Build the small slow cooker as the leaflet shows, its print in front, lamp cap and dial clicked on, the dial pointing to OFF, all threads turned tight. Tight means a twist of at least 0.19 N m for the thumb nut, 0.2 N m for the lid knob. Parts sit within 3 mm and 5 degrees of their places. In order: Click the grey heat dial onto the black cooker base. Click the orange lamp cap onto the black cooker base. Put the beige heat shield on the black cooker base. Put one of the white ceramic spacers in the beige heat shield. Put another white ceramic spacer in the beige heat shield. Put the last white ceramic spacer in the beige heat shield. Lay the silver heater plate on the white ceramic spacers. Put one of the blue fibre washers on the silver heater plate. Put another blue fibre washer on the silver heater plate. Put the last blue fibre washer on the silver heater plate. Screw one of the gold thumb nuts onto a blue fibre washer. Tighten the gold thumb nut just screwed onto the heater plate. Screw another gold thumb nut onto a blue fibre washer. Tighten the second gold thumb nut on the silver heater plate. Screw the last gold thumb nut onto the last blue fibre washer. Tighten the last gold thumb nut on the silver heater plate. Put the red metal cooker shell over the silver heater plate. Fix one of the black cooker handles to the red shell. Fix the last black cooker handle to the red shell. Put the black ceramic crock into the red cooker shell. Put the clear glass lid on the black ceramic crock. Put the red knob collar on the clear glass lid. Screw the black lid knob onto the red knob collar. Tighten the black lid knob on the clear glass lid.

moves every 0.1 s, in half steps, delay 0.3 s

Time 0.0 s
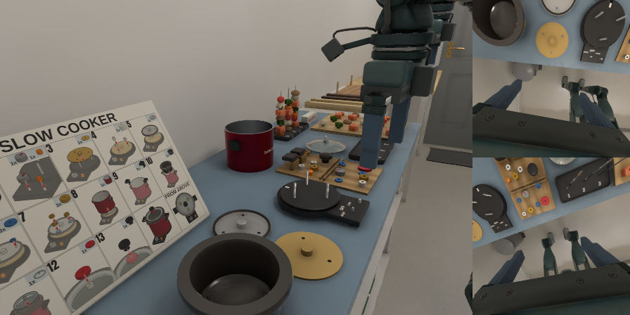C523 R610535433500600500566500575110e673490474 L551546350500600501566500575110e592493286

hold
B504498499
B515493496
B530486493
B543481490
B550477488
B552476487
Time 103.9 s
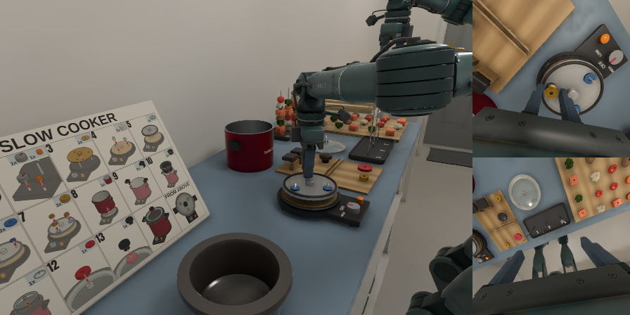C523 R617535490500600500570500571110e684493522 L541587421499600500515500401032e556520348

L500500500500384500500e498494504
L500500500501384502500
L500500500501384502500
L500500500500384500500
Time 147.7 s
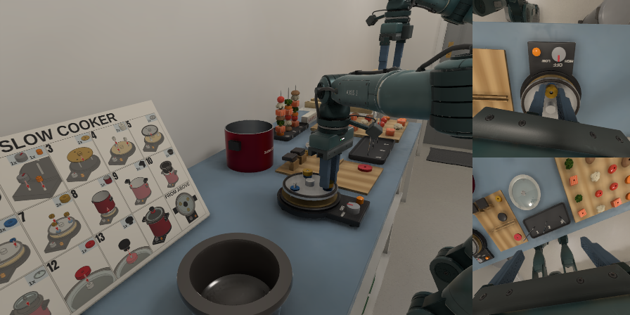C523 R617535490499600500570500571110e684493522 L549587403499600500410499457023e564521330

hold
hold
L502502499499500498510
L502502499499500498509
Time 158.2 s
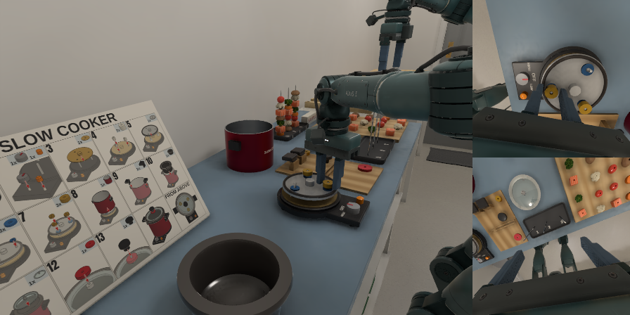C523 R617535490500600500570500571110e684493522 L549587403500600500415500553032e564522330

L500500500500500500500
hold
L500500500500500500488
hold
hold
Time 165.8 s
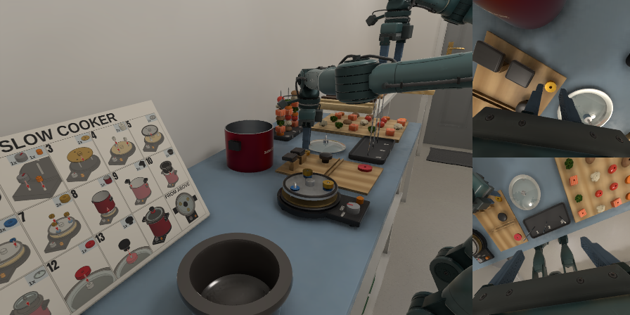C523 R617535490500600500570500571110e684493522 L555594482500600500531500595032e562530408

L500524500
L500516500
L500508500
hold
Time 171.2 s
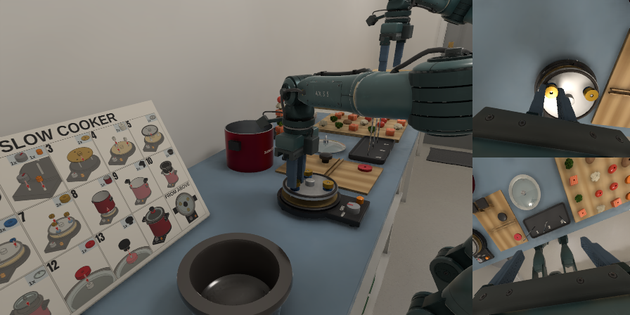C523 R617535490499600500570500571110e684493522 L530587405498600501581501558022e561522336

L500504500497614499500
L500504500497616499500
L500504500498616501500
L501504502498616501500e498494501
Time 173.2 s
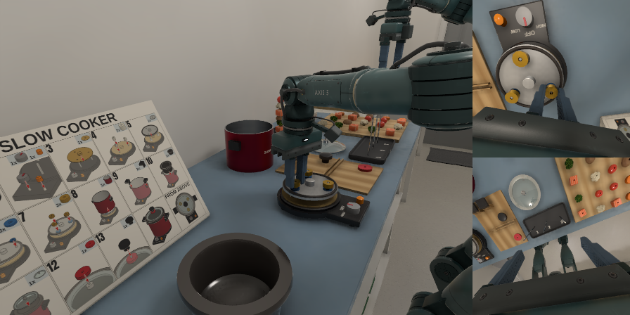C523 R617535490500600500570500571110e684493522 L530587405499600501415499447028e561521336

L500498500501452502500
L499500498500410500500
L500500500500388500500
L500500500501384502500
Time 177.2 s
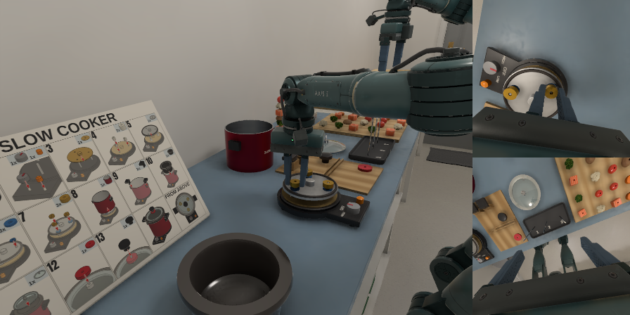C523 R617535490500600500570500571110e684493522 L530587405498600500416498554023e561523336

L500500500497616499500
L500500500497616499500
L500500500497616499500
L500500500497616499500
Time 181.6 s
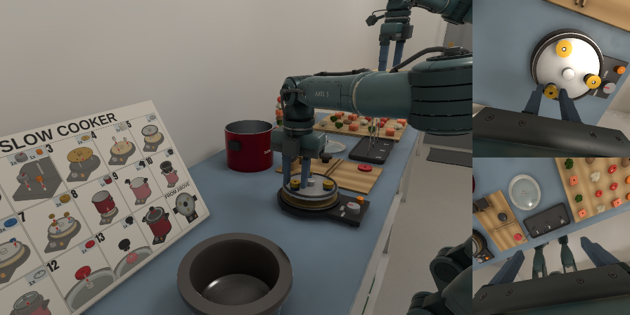C523 R617535490500600500570500571110e684493522 L530587405498600501593502464032e561523336

L500500500501384502500
L500500500503382501500
L500500500503384501500
L500500500503384501500
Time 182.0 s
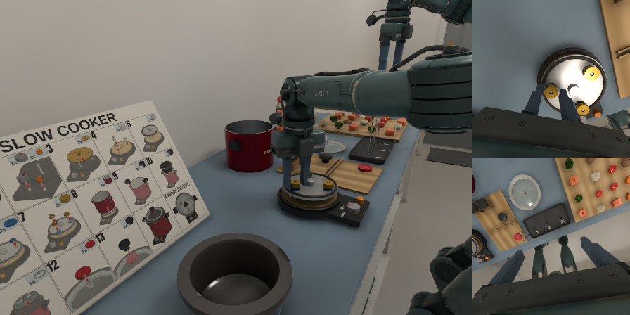C523 R617535490500600500570500571110e684493522 L530587405498600500584502555032e561522336

L500500500500384500500e498496501
L500500500500384500500
L499500503501384502500
L500500500503382501500
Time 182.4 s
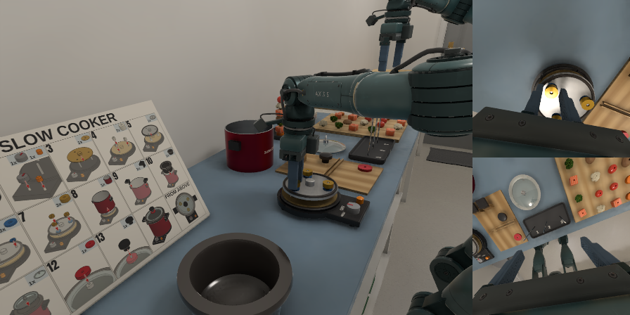C523 R617535490500600500570500571110e684493522 L530587405498600500525500597032e561523336

L502500499503384501500
L500500500501384502500
L500500500500384500500e498494501
L500500500503392501500
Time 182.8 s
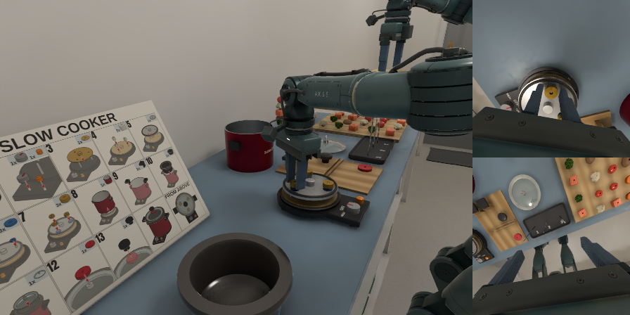C523 R617535490500600500570500571110e684493522 L530587405498600500444499583032e561523336

L500500500501430502500
hold
L500500500500496500500
hold
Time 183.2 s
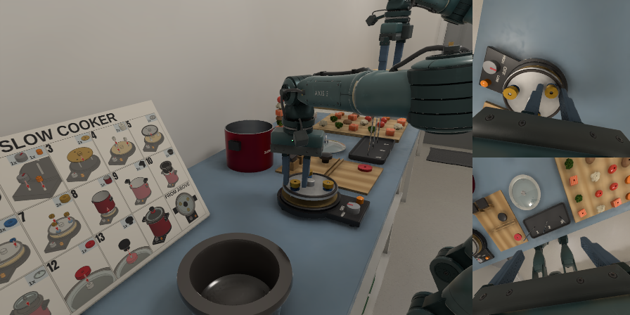C523 R617535490500600500570500571110e684493522 L530587405498600500403498526032e561522336

L500500500500500500488
hold
hold
hold
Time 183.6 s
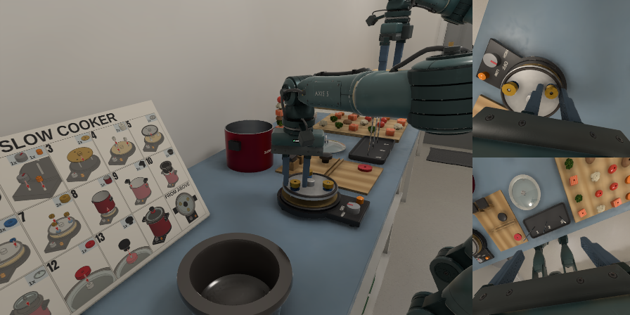C523 R617535490500600500570500571110e684493522 L530587405498600500403498524030e561522336

L500500500500508500494
L500500500499550498500
L500500500499596498500
L500500500499618498500
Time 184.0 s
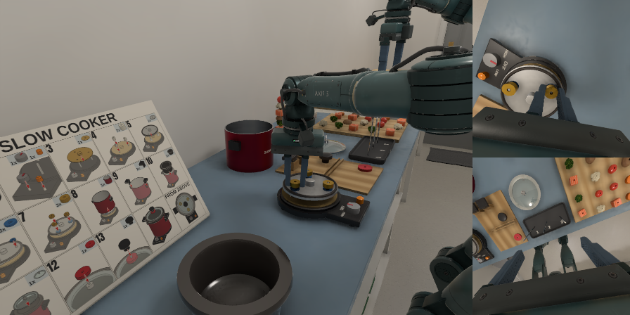C523 R617535490500600500570500571110e684493522 L530587405498600500403498525023e561522336

L500500500499620498500
L500500500497618499500
L500500500497618499500
L500500500497616499500e498494501
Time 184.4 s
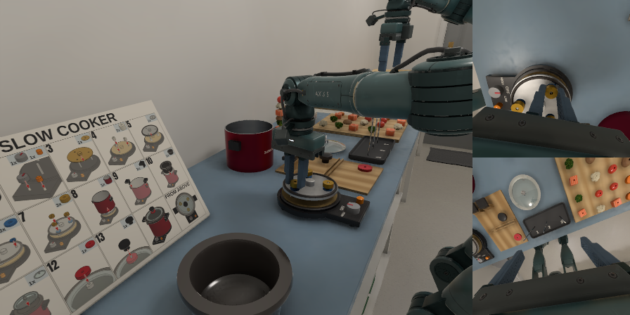C523 R617535490500600500570500571110e684493522 L530587405498600501448498585023e561523336

L500500500497616499500
L500500500497616499500
L500500500496616501500
L500500500496616501500
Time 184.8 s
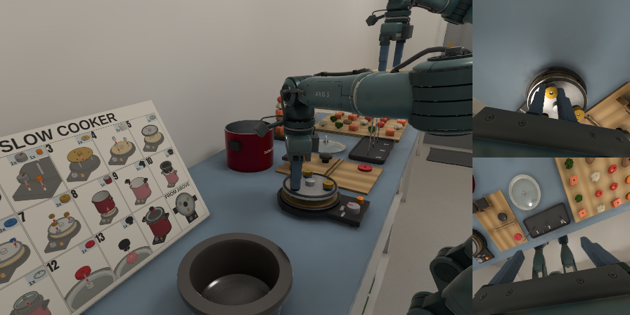C523 R617535490500600500570500571110e684493522 L530587405498600501539499592023e561522336

L500500500497614499500
L500500500497614499500
L500500500497616499500e498494501
L500500500497616499500
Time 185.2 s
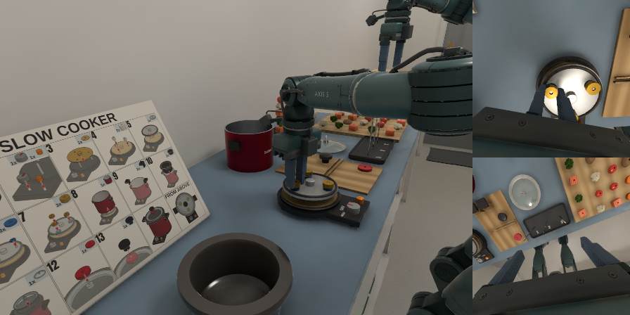C523 R617535490500600500570500571110e684493522 L530587405499600501591501542023e561523336

L500500500497614499500
L500500500497614499500
L500500500499614498500
L500500500499616498500
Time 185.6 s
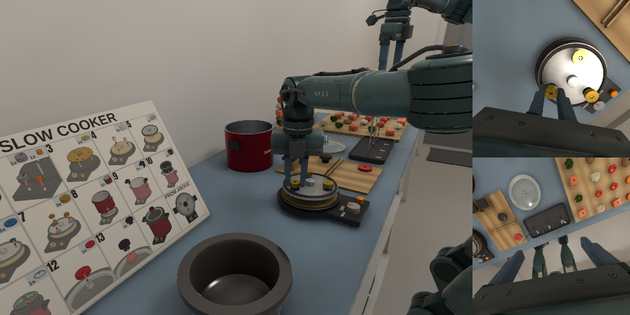C523 R617535490500600500570500571110e684493522 L530587405499600500592501461023e561522336

L500500500499616498500e498494501
L500502500497616499500
L500502500497616499500
L500502500497616499500
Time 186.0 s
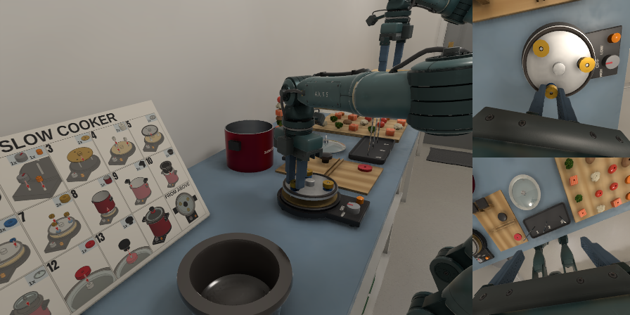C523 R617535490500600500570500571110e684493522 L530587405499600501532501405023e561522336

L500502500497614499500
L500502500497614499500
L500502500497608499500
L500500500499570498500
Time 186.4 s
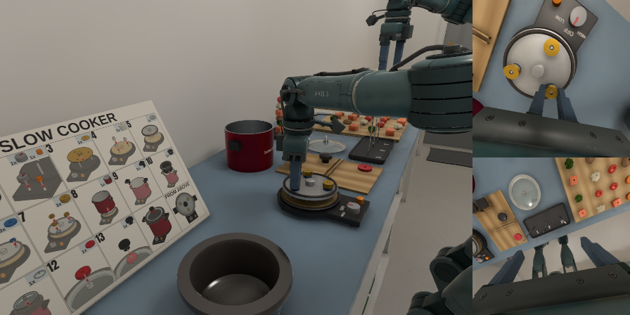C523 R617535490500600500570500571110e684493522 L530587405498600501451500413023e561522336

hold
L500500500500504500500
hold
L500500500500500500510
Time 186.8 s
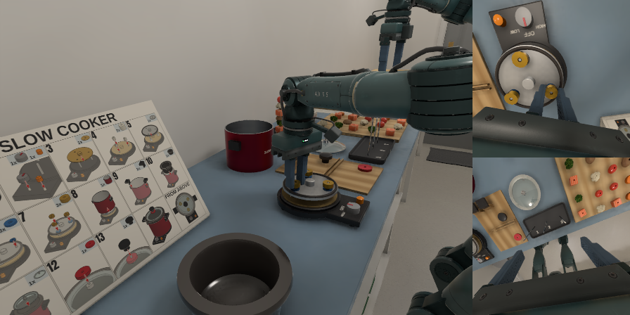C523 R617535490500600500570500571110e684493522 L530587405499600500414499448023e561523336

L500500500500500500509
hold
hold
L500500500500492500500
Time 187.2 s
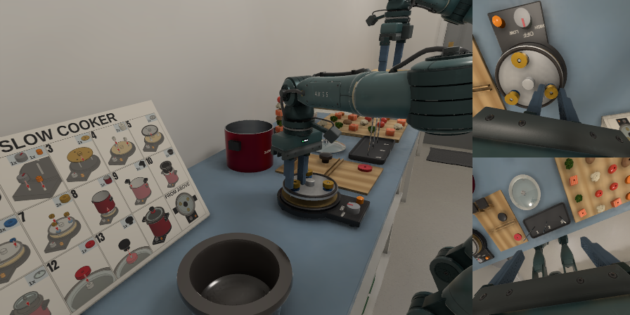C523 R617535490500600500570500571110e684493522 L530587405499600500414499448032e561523336

L500500500500452500500e498492501
L500500500501410502500
L500500500501388502500
L500502500501384502500
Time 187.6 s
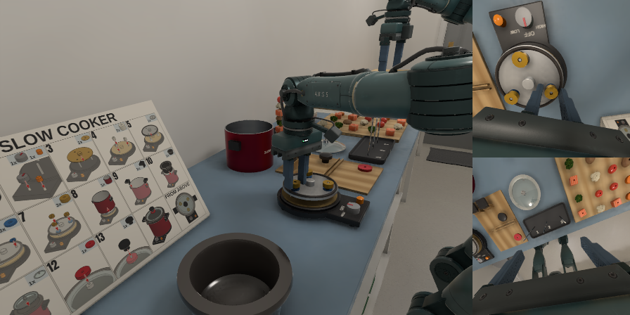C523 R617535490500600500570500571110e684493522 L530587405499600500422499437032e561522336

L500500500500384500500
L500500500503384501500
L500500500503384501500
L500500500500384500500
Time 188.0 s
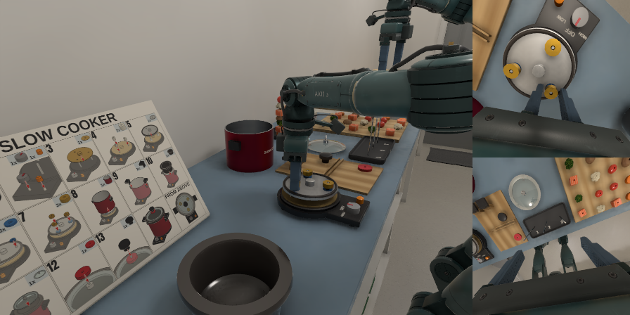C523 R617535490500600500570500571110e684493522 L530587405499600500504500400032e561522336

L500498500500384500500e496494505
L500500500501384502500
L500500500501384502500
L500502500501384502500
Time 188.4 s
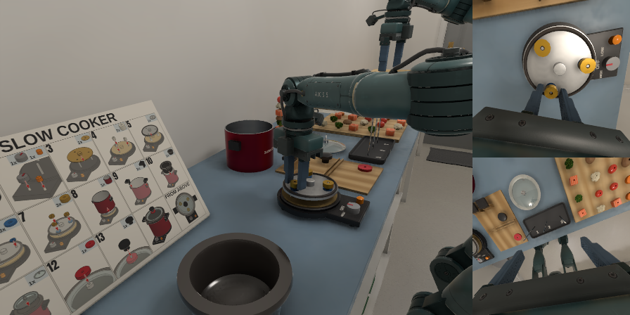C523 R617535490500600500570500571110e684493522 L530587405499600500577501437032e561522336

L500500500503384501500
L500498500503384501500
L500500500502384499500
L500500500500384500500e498494501
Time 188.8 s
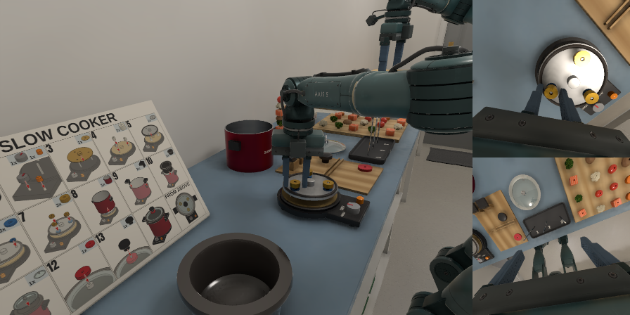C523 R617535490500600500570500571110e684493522 L530587405498600500600502505032e561523336

L500500500501384502500
L500500500501384502500
L500502500503384501500
L500500500503384501500
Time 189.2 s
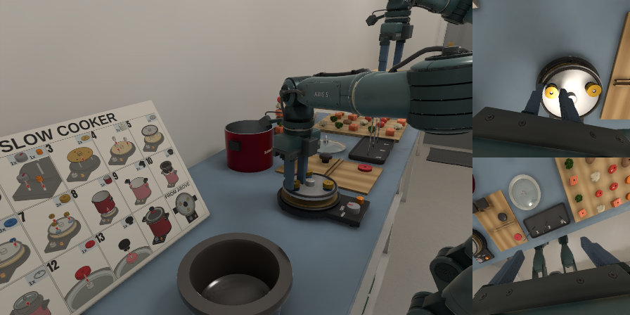C523 R617535490500600500570500571110e684493522 L530587405498600500562501578032e561522336

L500500500500382500500
L500500500500382500500
L501500502503384501500
L500500500503384501500e501494497
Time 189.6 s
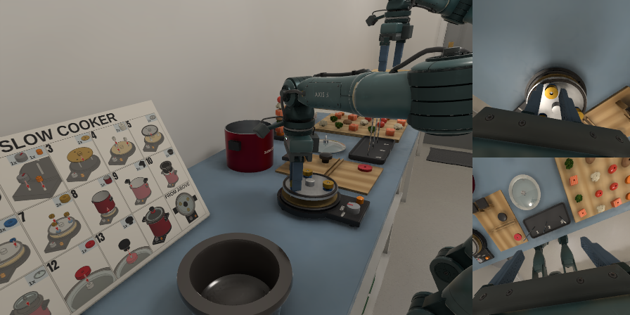C523 R617535490500600500570500571110e684493522 L530587405498600500483500598032e561523336

L500498500501384502500
L500500500501392502500
L500502500500430500500
hold
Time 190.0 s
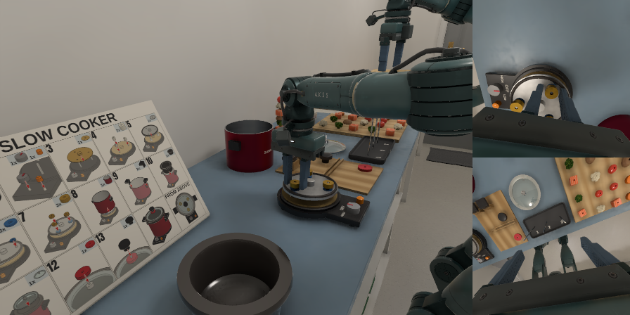C523 R617535490500600500570500571110e684492522 L530587405498600500410498543032e561522336

L500500500500496500500
hold
L500500500500500500488
hold
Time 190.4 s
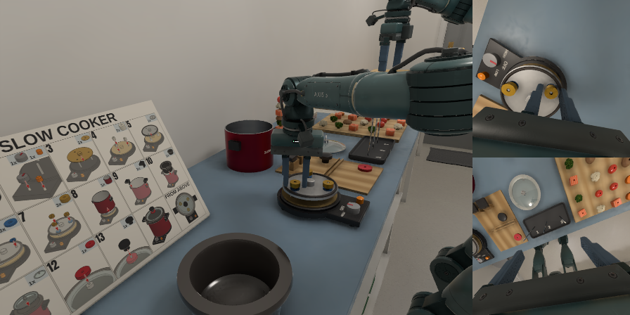C523 R617535490500600500570500571110e684492522 L530588405499600500403499524032e561523336

hold
hold
L500500500500508500494
L500500500500550500500
L500500500500596500500
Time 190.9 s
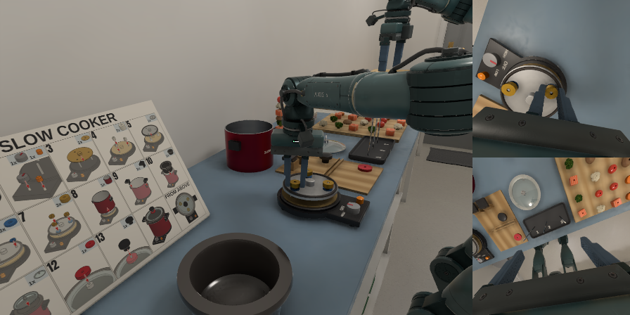C523 R617535490500600500570500571110e684492522 L530588405499600500403499523023e561523336

L500500500499618498500
L500500500497622499500
L500500500497618499500e498494501
L500500500497616499500
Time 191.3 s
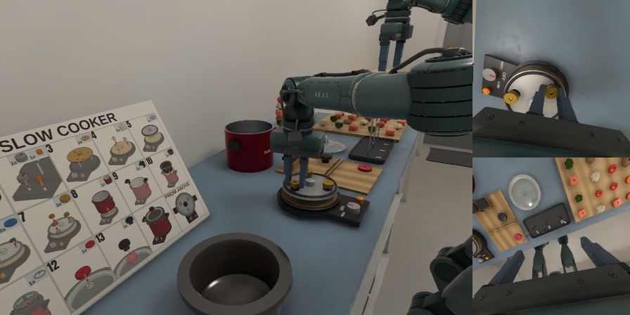C523 R617535490500600500570500571110e684492522 L530588405498600501423498564023e561523336

L500500500497616499500
L500500500497616499500
L500500500497616499500
L500500500497614499500
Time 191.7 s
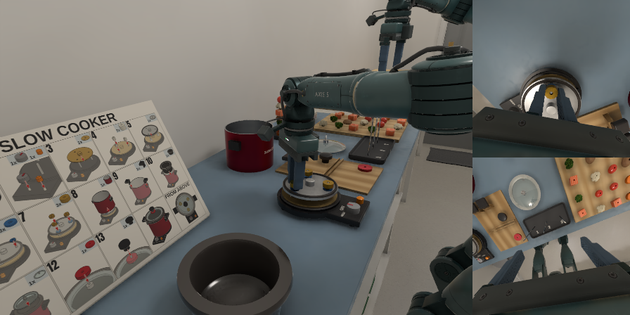C523 R617535490500600500570500571110e684493522 L530588405498600501498499600023e561522336

L500500500497616499500
L500500500497616499500e496492505
L500500500497614499500
L500500500497614499500
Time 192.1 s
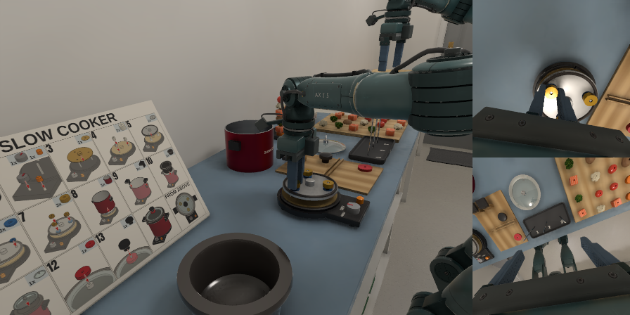C523 R617535490500600500570500571110e684492522 L530588405499600501580500560023e561523336

L500500500498616501500
L500500500498616501500
L500500500498616501500
L500500500498614501500
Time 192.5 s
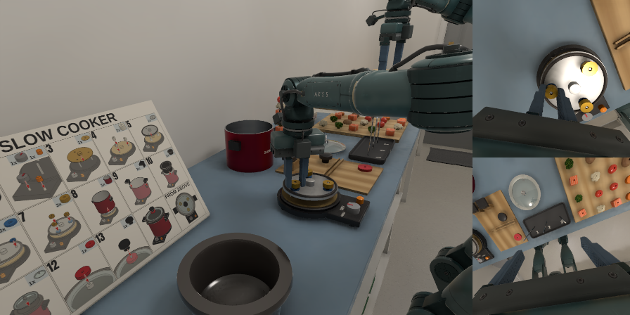C523 R617535490500600500570500571110e684493522 L530588405499600501600501491023e561522336

L500500500497614499500
L500500500497616499500
L500500500497616499500e498494501
L500500500497614499500
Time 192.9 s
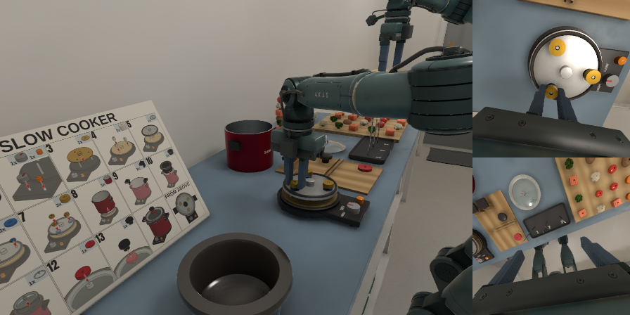C523 R617535490500600500570500571110e684493522 L530588405499600501560501420023e561523336

L500500500497614499500
L500500500497616499500
L500500500497616499500
L500500500497608499500
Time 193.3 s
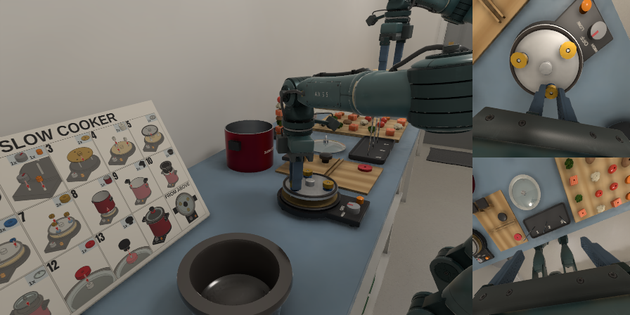C523 R617535490500600500570500571110e684493522 L530588405499600501471500404023e561522336

L500500500498568501500
L500500500500526500500
hold
hold
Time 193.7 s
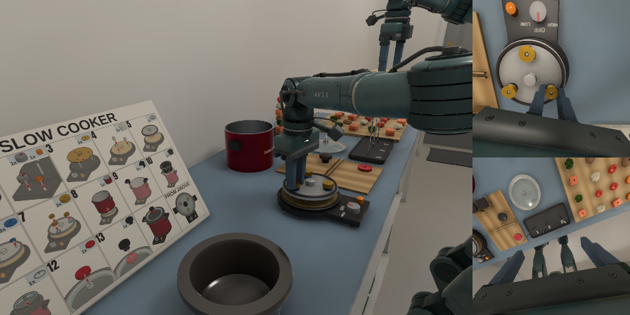C523 R617535490500600500570500571110e684493522 L530588405499600500417499444023e561523336

L500500500500500500510
L500500500500500500509
hold
hold
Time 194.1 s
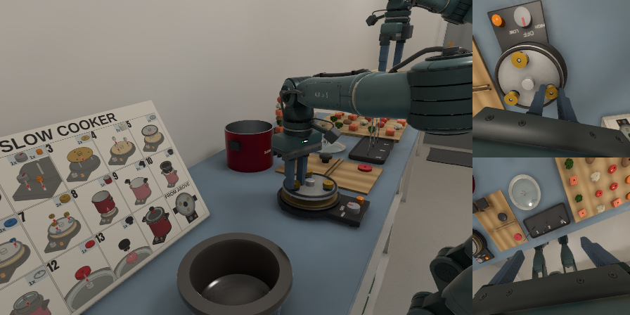C523 R617535490500600500570500571110e684493522 L530588405499600501415499448023e561523336

L500500500500492500500
L500500500500454500500e498494501
L500500500500410500500
L500500500501388502500
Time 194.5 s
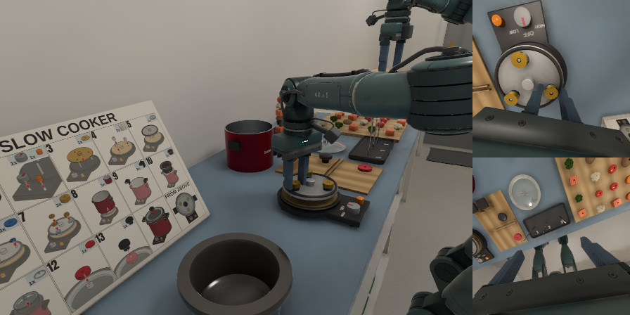C523 R617535490500600500570500571110e684493522 L530588405499600501416499446032e561523336

L500500500501384502500
L500500500501384502500
L500500500501384502500
L502500499502384499500e498494501
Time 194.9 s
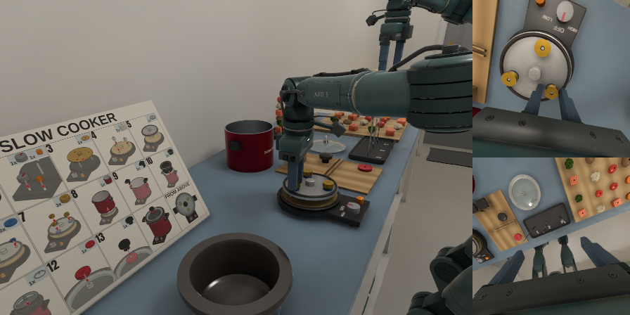C523 R617535490500600500570500571110e684493522 L530588405498600500473500404032e561522336

L500500500502384499500
L500498500501384502500
L500500500501384502500
L500500500501384502500
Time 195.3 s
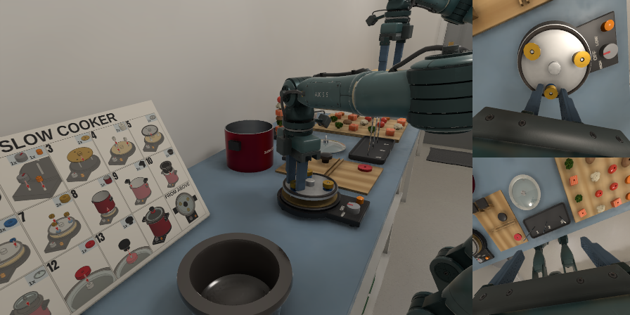C523 R617535490500600500570500571110e684493522 L530588405499600500563501422032e561522336

L500500500502384499500
L500500500502384499500
L500500500501384502500
L500500500501384502500e501496497
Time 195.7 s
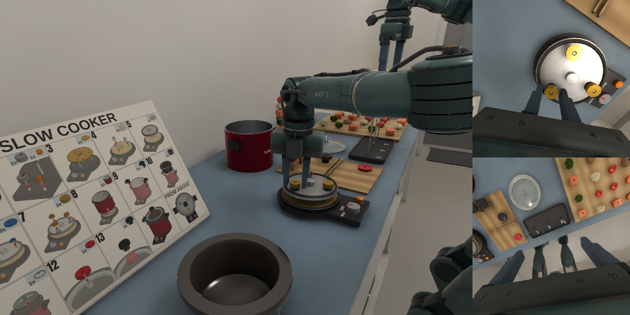C523 R617535490500600500570500571110e684493522 L530588405498600500599502485032e561523336

L500500500503384501500
L500500500503382501500
L500500500500382500500
L500500500500384500500
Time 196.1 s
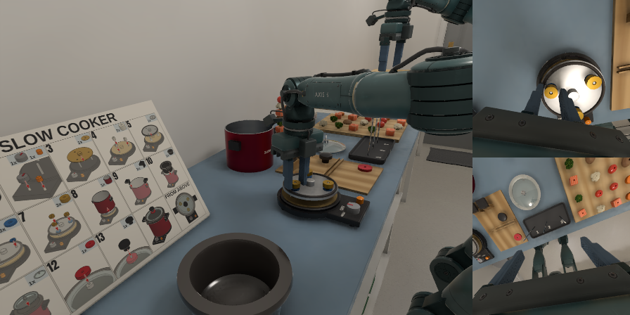C523 R617535490500600500570500571110e684493522 L530587405498600501570501572032e561522336

L500500500501384502500
L500500500503384501500e498494501
L500498500503384501500
L500498500503384501500
